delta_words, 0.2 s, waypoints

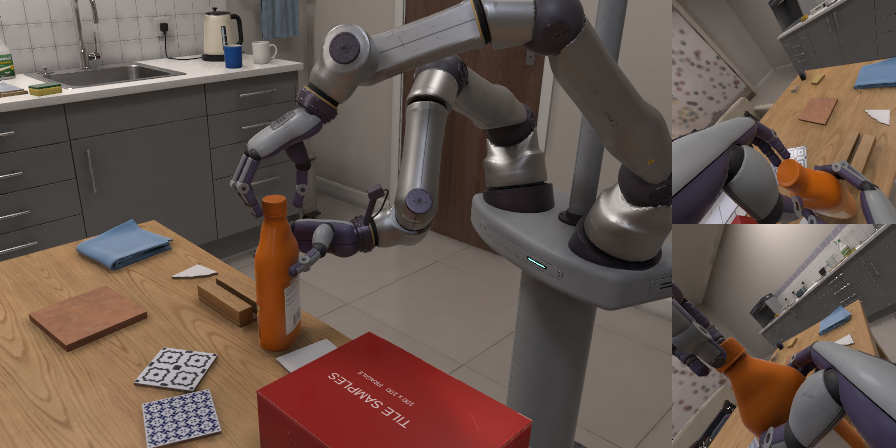R -103 447 925, -62 21 -76, -78 0 63, 60, tips 17 6 137, 25 82 137, 5 83 138, -15 86 134. L -96 338 915, 1 100 1, 96 -1 27, 52, tips 16 -17 137, 26 -86 138, 5 -86 138, -15 -85 134. Camera 589, 0 38 92, 100 1 0

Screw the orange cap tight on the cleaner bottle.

R right 0 tipaway 0 close 15t501542492i500483496m500489497r499495499 L left 1 up 1 away 2 ccw 19 close 1t500500500i500501500m500500500r500500500
